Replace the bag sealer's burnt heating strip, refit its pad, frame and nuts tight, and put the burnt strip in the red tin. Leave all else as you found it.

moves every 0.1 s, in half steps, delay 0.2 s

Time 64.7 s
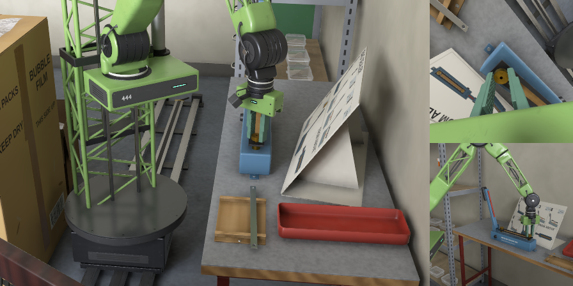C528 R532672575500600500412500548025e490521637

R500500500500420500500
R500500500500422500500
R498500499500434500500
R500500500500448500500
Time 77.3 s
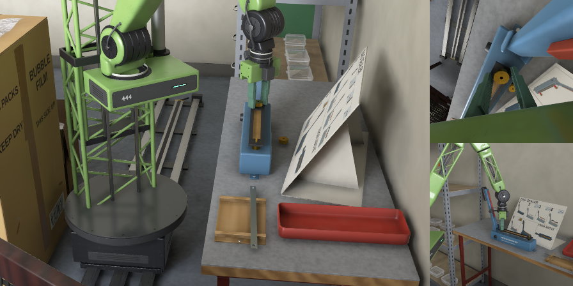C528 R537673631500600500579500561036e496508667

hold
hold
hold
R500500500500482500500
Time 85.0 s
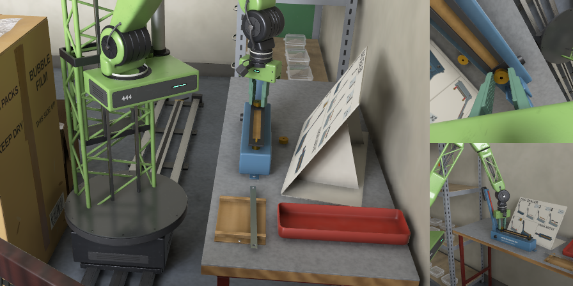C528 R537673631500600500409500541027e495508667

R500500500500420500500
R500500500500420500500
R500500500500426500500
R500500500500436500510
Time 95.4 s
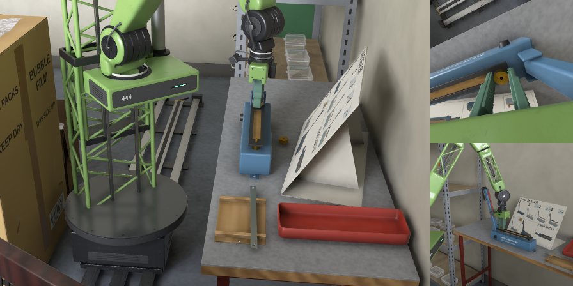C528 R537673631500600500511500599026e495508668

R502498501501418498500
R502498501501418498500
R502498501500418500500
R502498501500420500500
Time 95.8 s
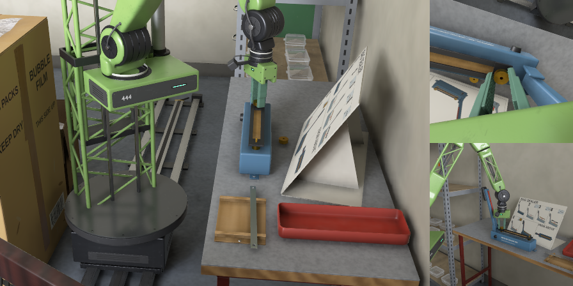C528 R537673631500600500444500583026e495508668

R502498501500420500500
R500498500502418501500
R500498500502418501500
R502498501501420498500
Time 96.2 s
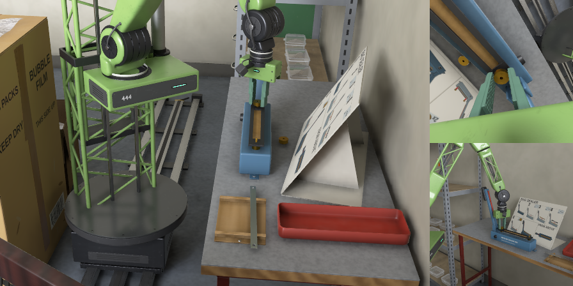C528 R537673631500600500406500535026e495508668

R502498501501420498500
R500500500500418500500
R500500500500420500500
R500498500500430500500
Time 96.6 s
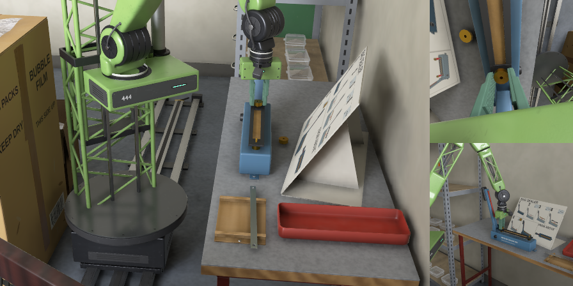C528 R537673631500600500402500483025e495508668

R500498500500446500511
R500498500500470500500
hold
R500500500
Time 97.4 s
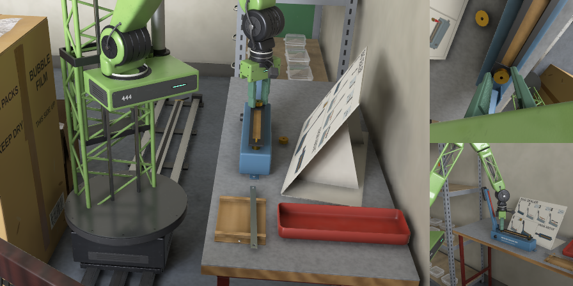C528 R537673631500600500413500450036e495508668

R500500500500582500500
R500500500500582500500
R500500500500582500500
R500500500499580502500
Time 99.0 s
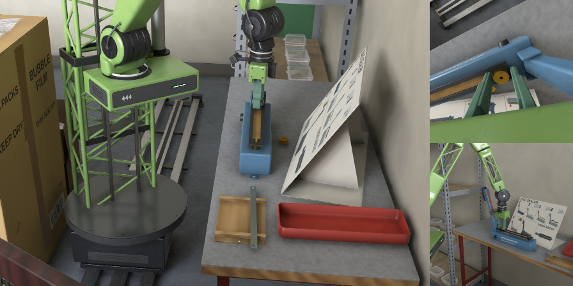C528 R537673631500600500537500593036e495508668

R500500500500568500500
R500500500500552500500
R500500500500526500500
R500500500500508500500
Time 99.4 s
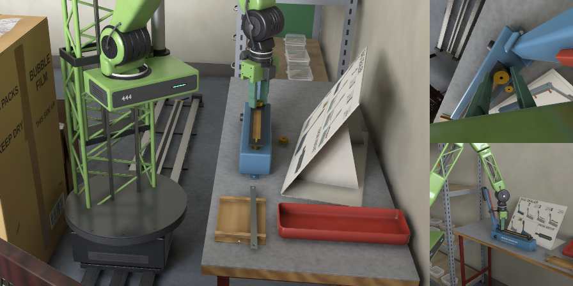C528 R537673631500600500575500567036e495508668

hold
R500500500500500500479
hold
hold
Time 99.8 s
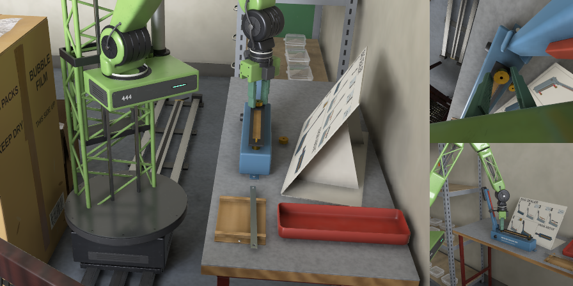C528 R537673631500600500579500561036e495508668

hold
hold
hold
hold
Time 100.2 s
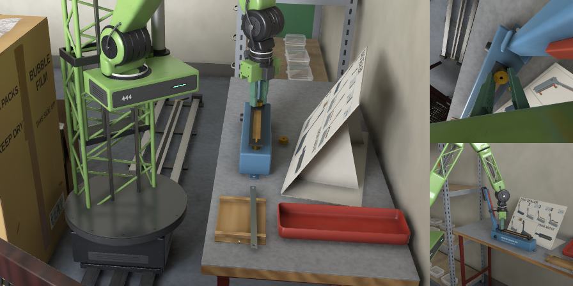C528 R537673631500600500579500561025e495508668

hold
R500500500500464500500
R500500500500430500500
R500500500500420500500
R500498500500420500500
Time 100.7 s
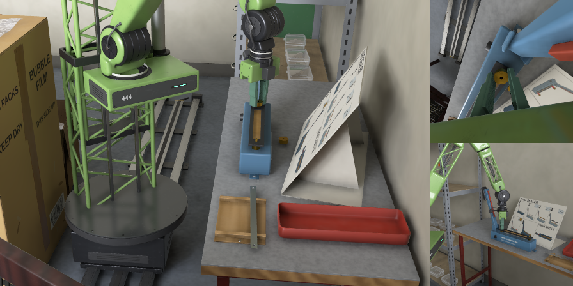C528 R537673631500600500572500569025e495508668

R500498500500418500500
R500498500500418500500
R500498500500420500500
R500500500500420500500
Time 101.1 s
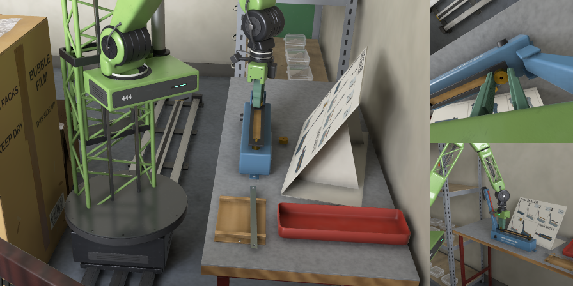C528 R537673631500600500519500598025e495508668

R500500500500418500500
R500498500500418500500
R500498500500418500500
R500498500502418501500
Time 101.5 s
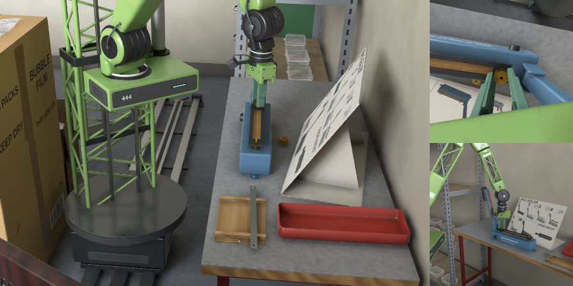C528 R537673631500600500459500591025e495508668

R500500500502420501500
R500500500500420500500
R500500500500418500500
R500500500502418501500
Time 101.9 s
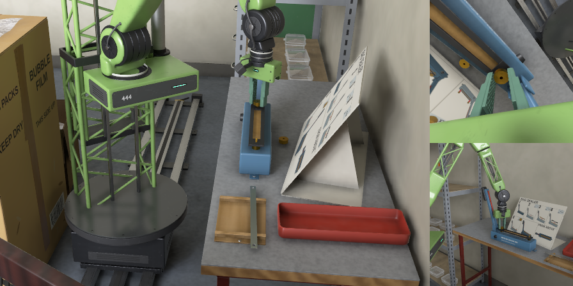C528 R537673631500600500410500544025e495508668

R500500500502420501500
R500500500500420500500
R500500500500420500500
R500500500500428500500
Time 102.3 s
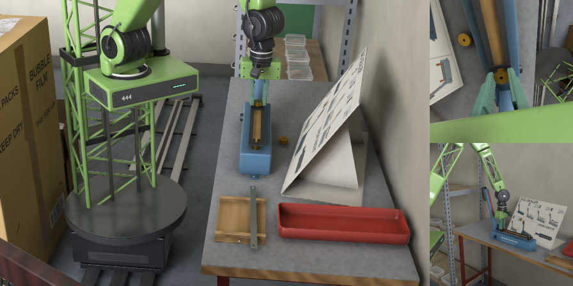C528 R537673631500600500400500492025e495508668

R500498500500442500511
R500500500502468501500
R500500500
hold
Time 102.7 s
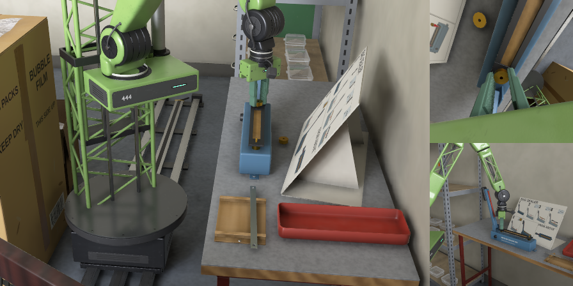C528 R537673631500600500418500442028e495508668

R500498500498508499500
R500500500498538499500
R500500500500568500500
R500500500500580500500
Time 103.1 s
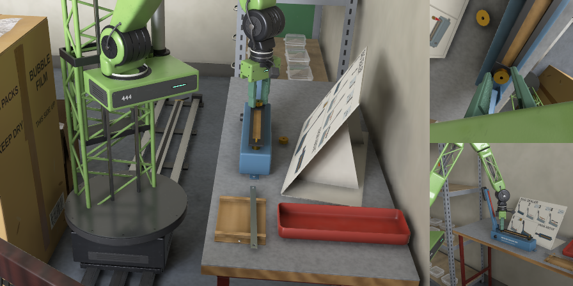C528 R537673631500600500420500441036e495508668

R500500500500582500500
R500500500500580500500
R500500500500580500500
R499500502500582500500
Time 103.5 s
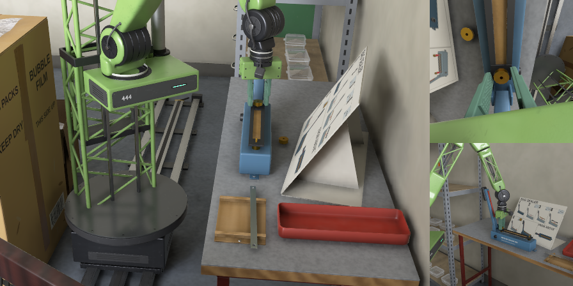C528 R537673631500600500400500492036e495508668

R500500500500582500500
R500500500500580500500
R500500500500580500500
R500500500500582500500
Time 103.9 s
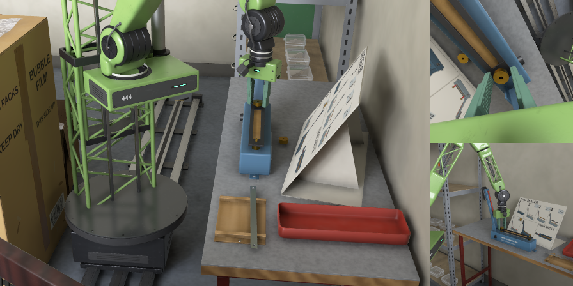C528 R537673631500600500414500551036e495508668

R500500500500582500500
R500500500500580500500
R500500500500580500500
R500500500500582500500
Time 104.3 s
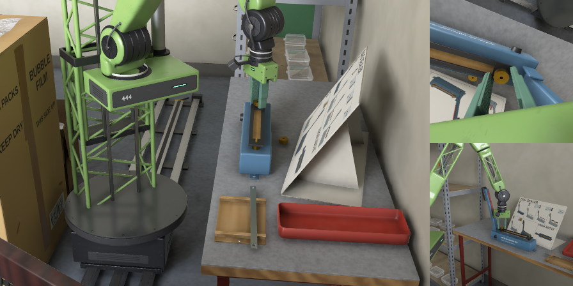C528 R537673631500600500460500592036e495508668

R500500500502582501500
R500500500502580501500
R500500500499580502500
R500500500499578502500
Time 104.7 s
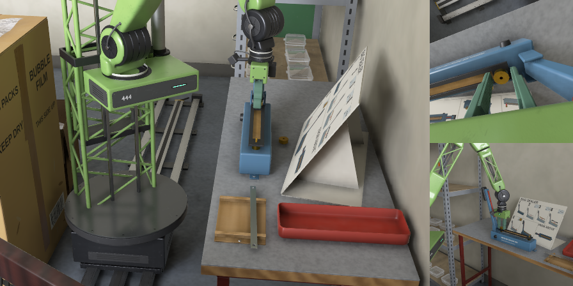C528 R537673631500600501528499596036e495508667

R500500500500570500500
R500500500500556500500
R500500500500530500500
hold
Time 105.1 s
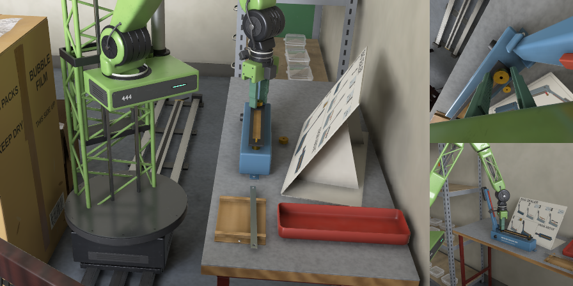C528 R537673631500600500570500571036e495508668

R500500500
R499500502500500500479
R500500500
hold
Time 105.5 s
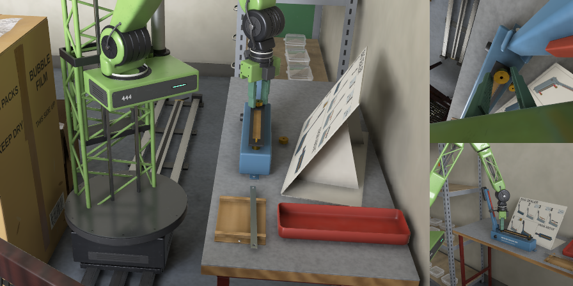C528 R537673631500600500579500561036e495508668

hold
hold
hold
R500500500500488500500
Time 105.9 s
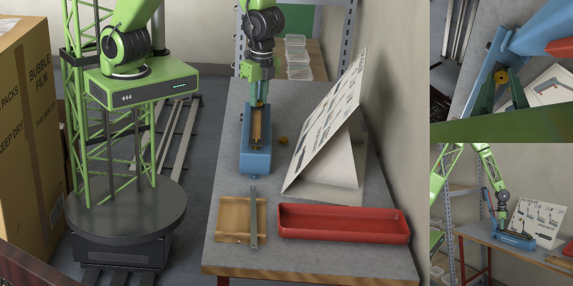C528 R537673631500600500579500561025e495508668

R500500500500458500500
R500500500500432500500
R500500500500420500500
R500500500501418498500
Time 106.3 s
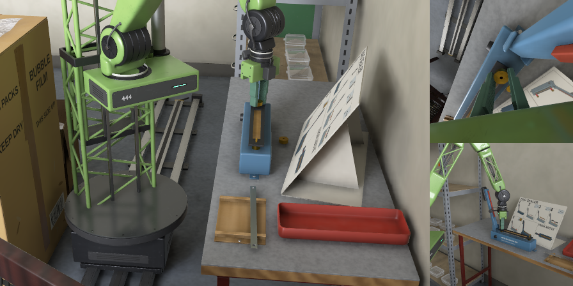C528 R537673631500600500570500571025e495508668

R500500500501418498500
R500500500501420498500
R500500500500420500500
R500500500500418500500
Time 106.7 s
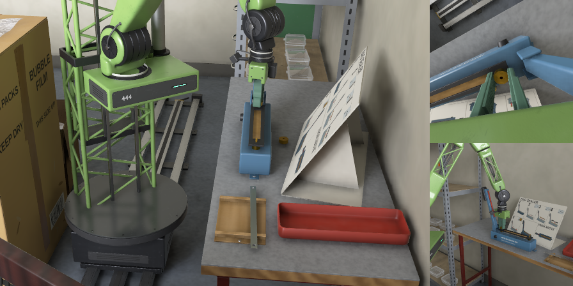C528 R537673631500600500509500600025e495508668

R500500500501418498500
R500500500501418498500
R500500500500420500500
R500500500500420500500
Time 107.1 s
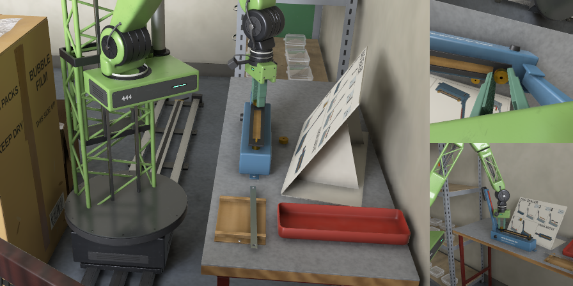C528 R537673631500600500449500586025e495508668

R500500500500418500500
R500500500500418500500
R500500500500418500500
R500500500500418500500
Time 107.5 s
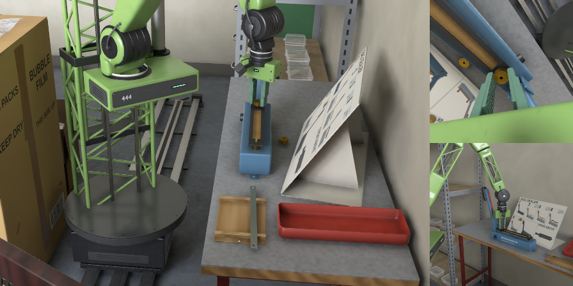C528 R537673631500600500409500541025e495508668

R500500500500420500500
R500500500500420500500
R500500500500422500500
R500500500500430500500
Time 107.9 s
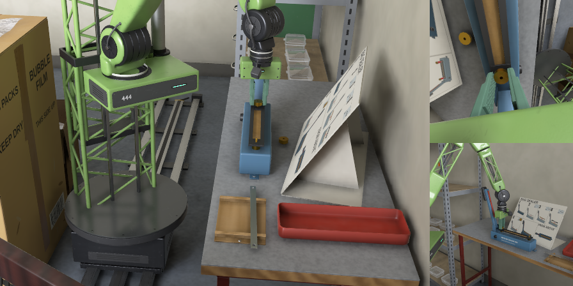C528 R537673631500600500401500489025e495508668

R500500500500448500511
R500500500502474501500
hold
R500500500500500500500
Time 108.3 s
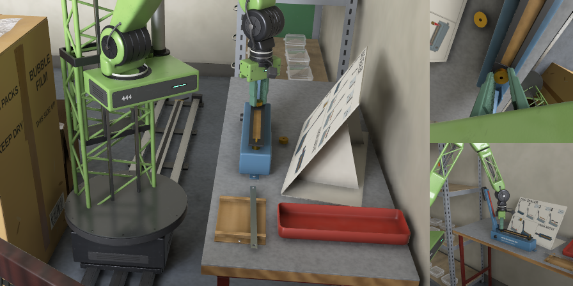C528 R537673631500600500419500442025e495508668

hold
hold
R500500500500534500500
R500500500500568500500
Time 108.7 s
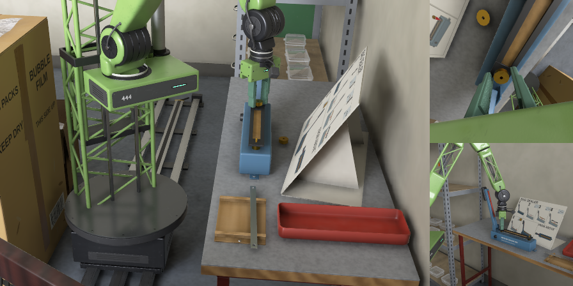C528 R537673631500600500421500439036e495508668

R500500500500580500500
R500500500500582500500
R500500500500582500500
R500500500500580500500
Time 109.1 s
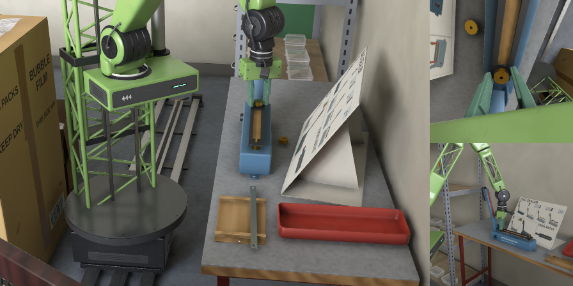C528 R537673631500600500403500475036e495508668

R500500500499580502500
R500500500499582502500
R500500500500582500500
R500500500500580500500
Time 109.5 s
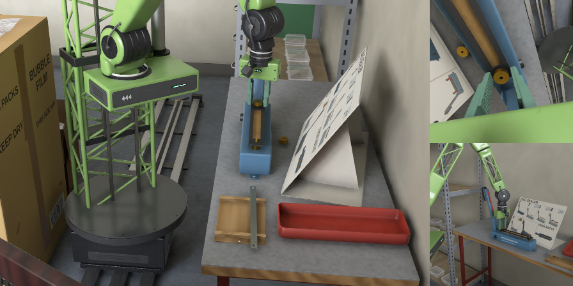C528 R537673631500600500407500536036e495508668

R500500500500580500500
R500500500500582500500
R500500500500582500500
R500500500500580500500
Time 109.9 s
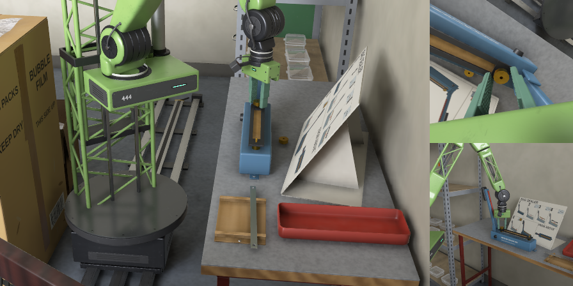C528 R537673631500600500445500583036e495508668

R500500500500580500500
R500500500500582500500
R500500500500582500500
R500500500500580500500
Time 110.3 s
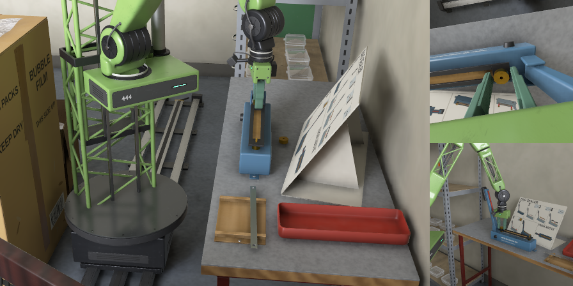C528 R537673631500600500511500599036e495508668

R500500500500578500500
R500500500500570500500
R500500500500558500500
R500500500500532500500
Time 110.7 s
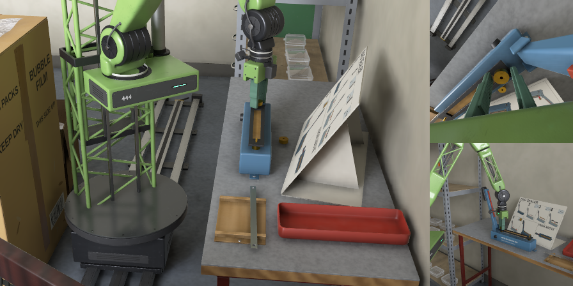C528 R537673631500600500565500576036e495508668

hold
hold
R500500500500500500479
hold
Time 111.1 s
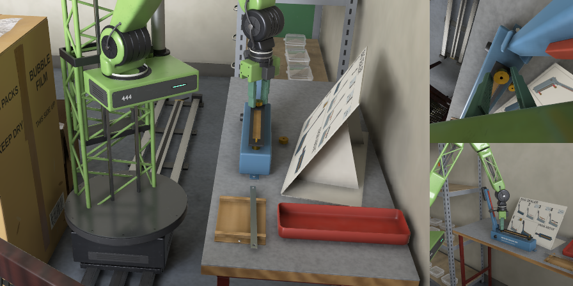C528 R537673631500600500579500561036e495508668

hold
hold
hold
hold
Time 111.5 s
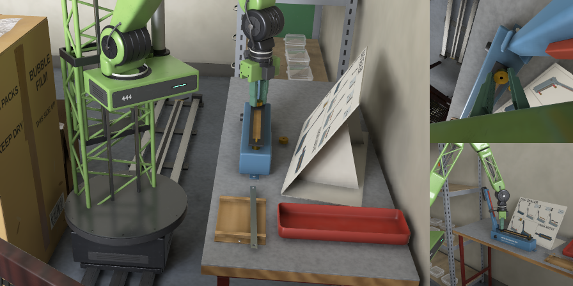C528 R537673631500600500579500561025e495508668

R500498500500492500500
R500498500500462500500
R500498500500434500500
R500498500500422500500
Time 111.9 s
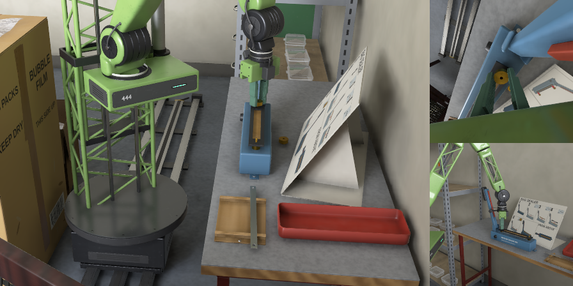C528 R537673631500600500575500566025e495508668

R500498500500418500500
R500498500500418500500
R500498500500418500500
R500498500500418500500
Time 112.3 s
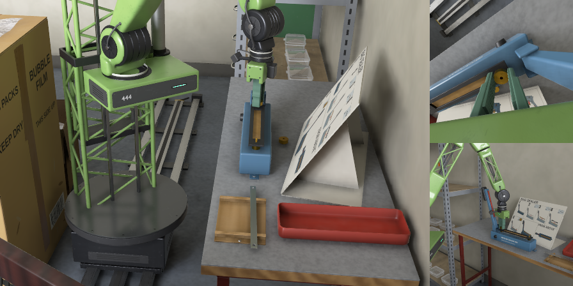C528 R537673631500600500525500597025e495508668

R500498500500420500500
R500498500500420500500
R500498500500418500500
R500498500500418500500
